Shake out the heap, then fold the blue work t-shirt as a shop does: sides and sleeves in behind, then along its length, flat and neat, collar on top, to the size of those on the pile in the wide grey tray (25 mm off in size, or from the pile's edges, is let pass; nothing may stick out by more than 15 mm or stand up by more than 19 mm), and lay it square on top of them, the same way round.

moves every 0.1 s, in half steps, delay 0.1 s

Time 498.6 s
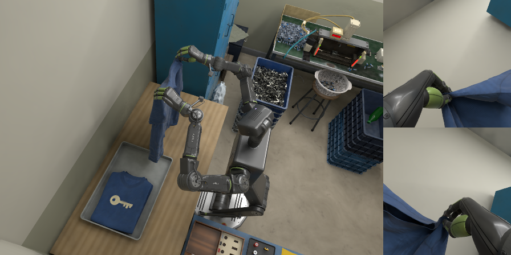C557 R504755522411544506457411515000t517549620i524559626m504553624r488550622l472552609e613800549 L482746454424548544542588476000t513457624i522450626m503449625r488453622l472452609e525770355

R498554488474490511500 L493460518499492496500
R496554480474490513500e517530505 L494458521499490496500e519470547
R494558479474490511500 L496458525499490496500e522468553
R494554481475490510500 L498460525498492498500e522474553
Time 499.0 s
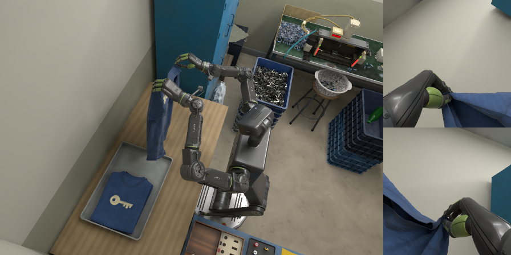C557 R503768519407537492463412530000t517549620i524559626m504553624r488550622l472552609e617807550 L479737459423551538546586478000t513457624i522450626m503449625r488453622l472452609e529764365

R495540483481492507500 L500470520498494498500
R495524483487496506500e488530502 L499480516500496500500
R496516478491496506500e474550501 L500484512500496500500e505498517
R494518481491496504500e465568496 L502486510500496500500e509492529
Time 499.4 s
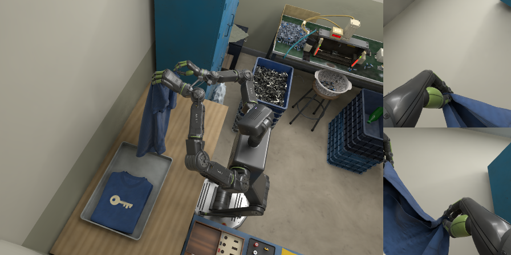C557 R502776516406530482466415540000t517549620i524559626m504553624r488550622l472552609e615815550 L479732464422553535548585479000t513457624i522450626m503449625r488453622l472452609e532761373

R495516485491496504500e464576492 L502486512
R494522481487496504500e452598482 L504484520500496498500
R494528479483494507500e441626464 L503476526500494498500
R492534477481494507500e433640443 L503476530500494498500
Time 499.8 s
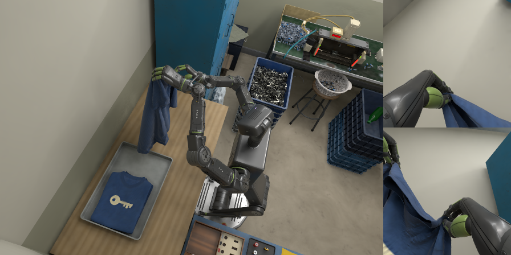C557 R500780512406525476467418546000t517549620i524559626m504553624r488550622l472552609e604836546 L478729468422554532550584480000t513457624i522450626m503449625r488453622l472452609e535759380

R487536474479494508500e424644418 L502480534500492498500
R486534468475492510500e421642390 L503482538497492496500
R484532466474490511500e428626371 L505484540497492496500
R486528466474492511500e439600367 L507484537500492498500
